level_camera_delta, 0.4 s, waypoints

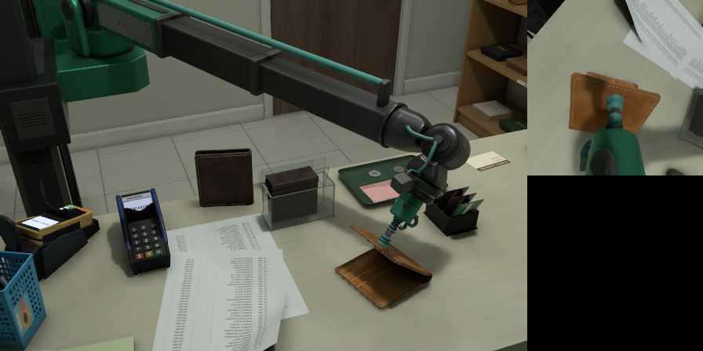R 181 620 767, -54 77 -35, -79 -33 52, 0. Camera 696, -2 53 85, 100 3 0

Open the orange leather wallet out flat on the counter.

R506486515480495528500
